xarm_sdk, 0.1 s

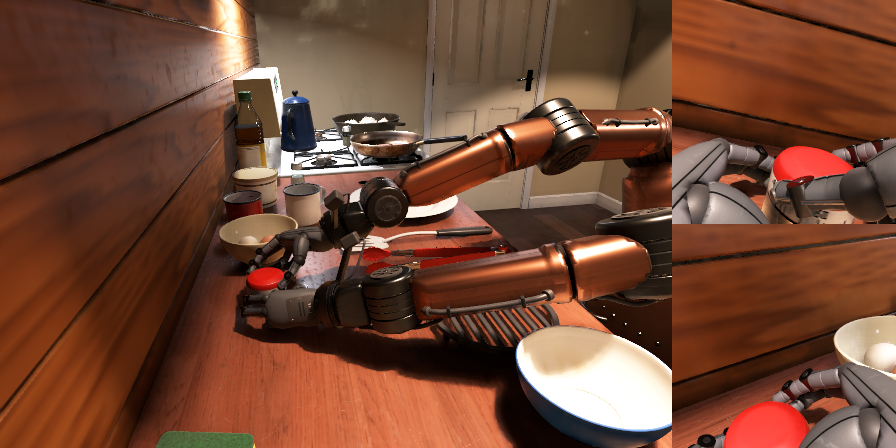R 804 2 53, 59 56 -58, 68 -74 -2, 55, tips 13 6 104, 21 73 106, 6 75 105, -8 34 48. L 804 15 21, 36 -83 -43, -93 -36 -8, 55, tips 13 -7 104, 20 -75 106, 6 -74 105, -9 -36 47. Camera 744 592 383, -8 -92 -39, -99 10 -4
right.set_servo_cartesian([804.1, 2.4, 53.2, -178.1, -54.8, 41.0])
right.set_gripper_position(583)
right.move_thumb(13.0, 6.1, 104.4)
right.move_index(21.0, 73.1, 105.6)
right.move_middle(6.2, 75.0, 105.1)
right.move_ring(-8.5, 34.0, 48.5)
left.set_servo_cartesian([804.2, 14.7, 20.9, -169.9, -64.2, -77.9])
left.set_gripper_position(581)
left.move_thumb(13.3, -6.7, 104.5)
left.move_index(19.9, -75.1, 105.7)
left.move_middle(5.8, -73.5, 105.0)
left.move_ring(-8.5, -35.9, 46.5)

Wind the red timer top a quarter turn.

right.set_servo_cartesian([804.4, 1.9, 52.6, -178.1, -54.8, 34.5])
right.set_gripper_position(425)
right.move_thumb(13.5, 23.9, 102.6)
right.move_index(19.7, 65.3, 105.5)
right.move_middle(5.6, 65.9, 104.1)
right.move_ring(-8.5, 34.7, 47.2)
left.set_servo_cartesian([804.9, 15.4, 19.5, -170.0, -64.1, -77.8])
left.set_gripper_position(428)
left.move_thumb(12.6, -33.4, 99.7)
left.move_index(18.7, -62.0, 105.5)
left.move_middle(5.3, -59.5, 102.9)
